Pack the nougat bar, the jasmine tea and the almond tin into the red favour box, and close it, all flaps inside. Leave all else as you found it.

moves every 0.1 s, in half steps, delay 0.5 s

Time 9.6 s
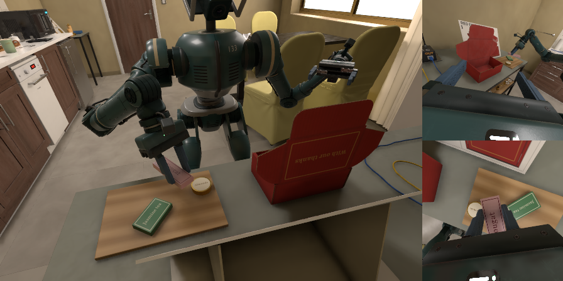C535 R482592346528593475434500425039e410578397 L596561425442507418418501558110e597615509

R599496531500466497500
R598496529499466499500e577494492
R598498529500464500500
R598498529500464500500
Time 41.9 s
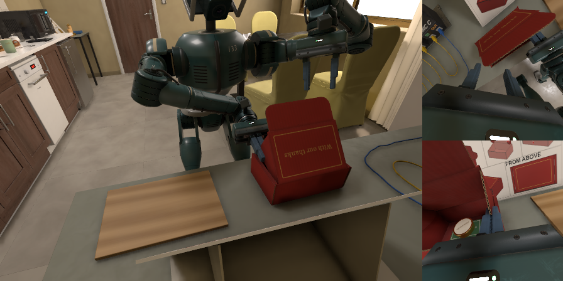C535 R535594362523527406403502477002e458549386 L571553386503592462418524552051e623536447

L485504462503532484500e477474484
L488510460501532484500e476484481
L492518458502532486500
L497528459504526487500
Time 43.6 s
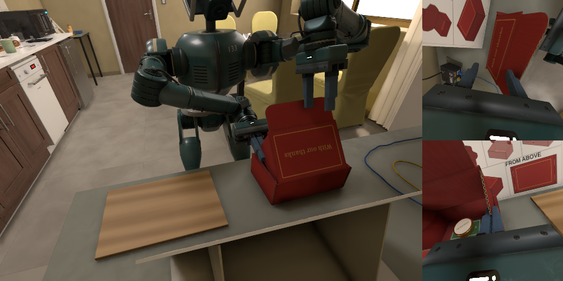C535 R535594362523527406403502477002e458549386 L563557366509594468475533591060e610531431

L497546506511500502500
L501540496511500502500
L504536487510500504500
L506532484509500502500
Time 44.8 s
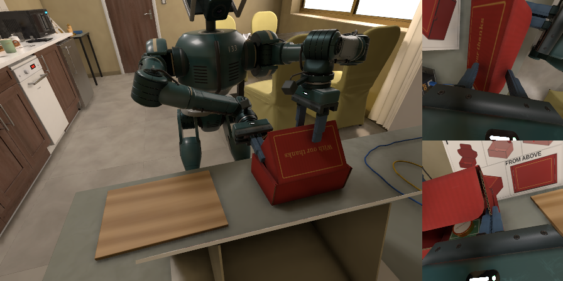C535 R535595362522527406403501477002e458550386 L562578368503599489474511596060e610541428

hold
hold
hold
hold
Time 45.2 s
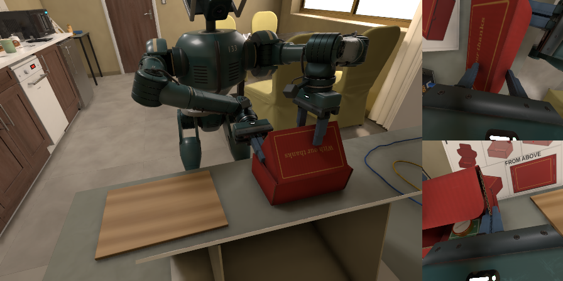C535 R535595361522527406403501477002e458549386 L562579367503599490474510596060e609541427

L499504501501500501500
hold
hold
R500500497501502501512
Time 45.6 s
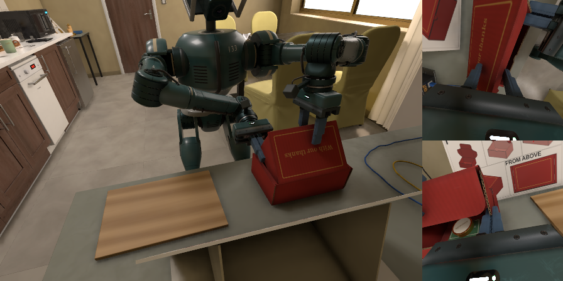C535 R535595362522527406403501477002e458550386 L563579367503599489474511596046e609541427

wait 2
L499502501
R498498509e504490501
R497494521501500501500e509474502
R492490533507498501500e510460507
R485488540511500502500e505450507
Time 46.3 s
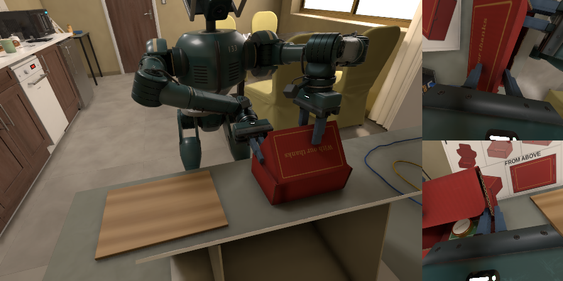C535 R535595361522528406403501478014e458550386 L563579367503599489474511596046e609541427

R478484534517500505500e493450507 L500506503499500499500
R467482519524500506500e465450503 L497510506491500498500
R456482501529500507500 L496516510483500495500
R453482490531500507500 L496520513478500494500
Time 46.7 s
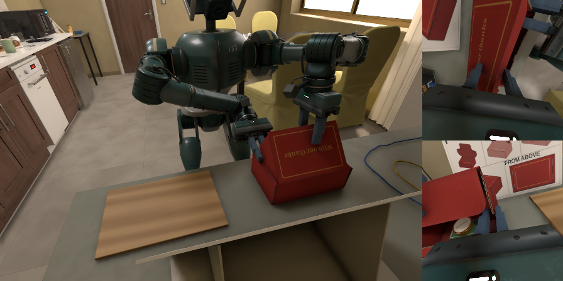C535 R534594363522528407403501478014e459547387 L563579367503599490474511596046e609541427

R452482484531500507500 L496524513474500493500
R454482482531500507500 L496526513471500493500
R455484484530500508540 L496528513471502493500
R455482484530500508540 L498528511471502493500
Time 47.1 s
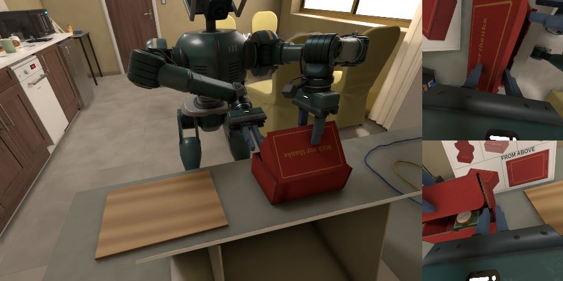C535 R530591370521538410403500477014e457536388 L563579367504599488474513596046e610541428

R458484486529500507540e444484514 L498526509471500493500e515510516
R464486489523500505540 L498526509474500493500e512512514
R477490493516500503540 L499522507489502498500e505508507
R490496496507500501540 L499514507511502502500
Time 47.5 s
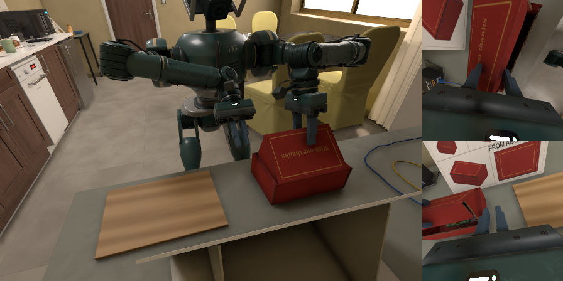C535 R519587367518562423403501478014e440531388 L562584370509594467475535590046e616544433

R499500499501500499540 L499510507527500506500
R500502500500500500540 L499510510533500508500
R501500499500500500538 L499512510536500508503
L499514510537500510500
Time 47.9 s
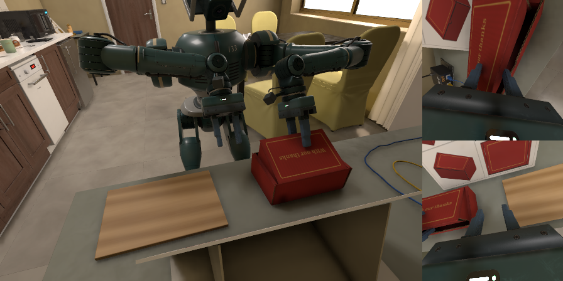C535 R510584365515576436403500478040e428529391 L561589372514585449477553582046e619546437

L499514510537500510506
L499512507534500510500
L499508507533500508504
L499508504533500508500
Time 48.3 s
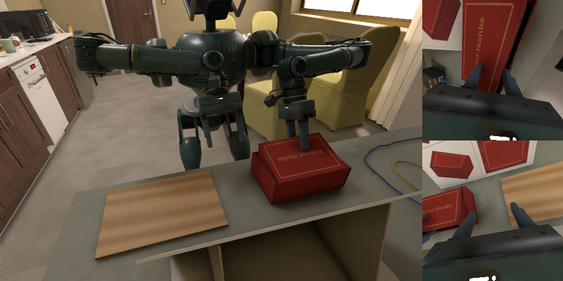C535 R508583364514579440403501478081e426528391 L561591373511590459477543587046e618546436

L499508501529500507500
L500508500522500506500
L500508500514500505500
L500510500
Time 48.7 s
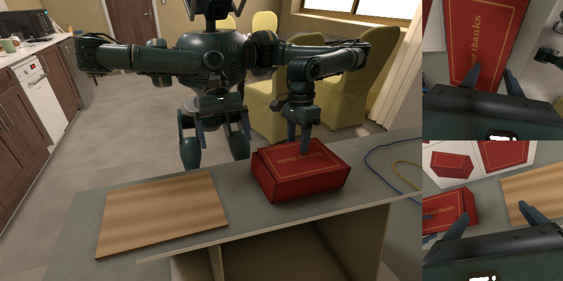C535 R508583364514579440403501478110e426528391 L560593375504598483475517595053e615546432

R500502500 L500512500
L500512500503500500500
hold
hold
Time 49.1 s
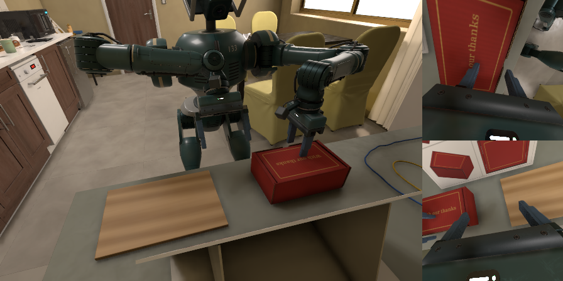C535 R508583364514579440403501478110e426528391 L560594376499600503475496597057e612548428

hold
hold
R500502497
hold
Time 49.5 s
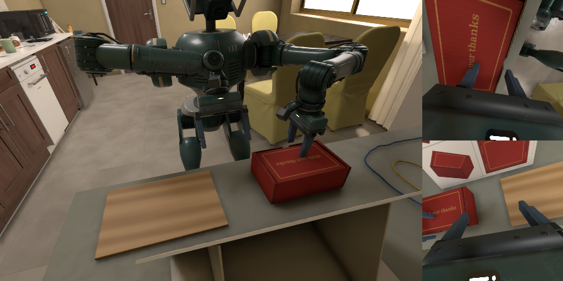C535 R508583364514579440403501478110e426528391 L560594376498600505475494597057e611548428

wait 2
L500494500
L502476504500500500500
L508450518489500498500
R500498500499500501500 L516434536477500493540
L522432547470500492540
L522438550467500492540
L519448544471500493540
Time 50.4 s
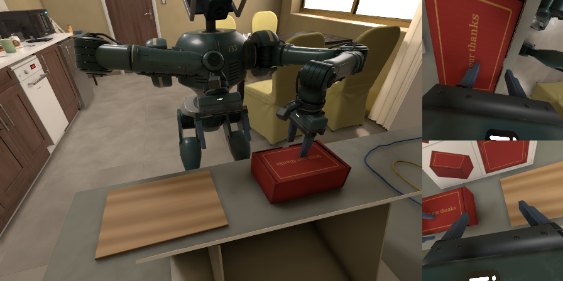C535 R508583364514579440403501478110e426529391 L560593376498600506475494597057e611548428

L516460533478500494500e525482544
L508478518489500498500e513484528
Le503494508
hold
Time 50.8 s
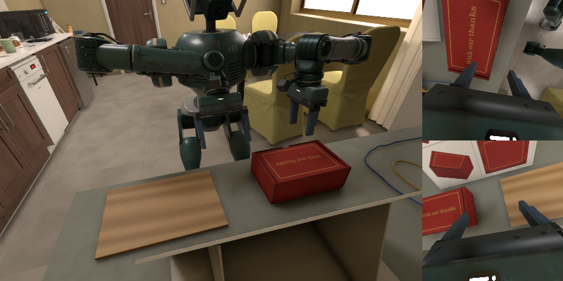C535 R508583364514579440403500478110e426528391 L564580384504599487475513596074e617542436

hold
hold
hold
hold
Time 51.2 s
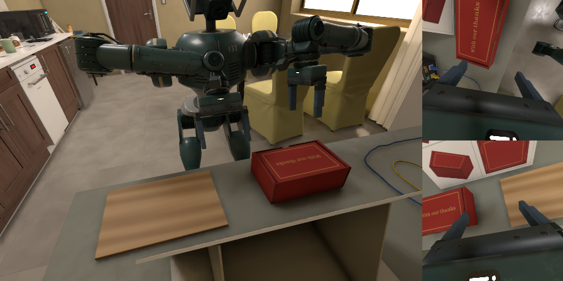C535 R508583364514579440403500478110e426529391 L567573391507596473475528593109e623538446

hold
hold
hold
hold
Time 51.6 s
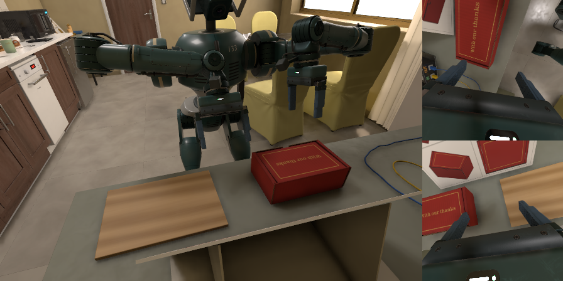C535 R508583364514579440403500478110e426528391 L567573390507596474475527593109e623538446

hold
hold
hold
hold
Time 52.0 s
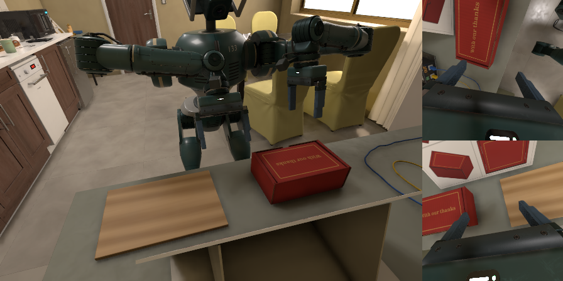C535 R508583364514579440403500478110e426528391 L567573390507596474475527593109e623538446

done
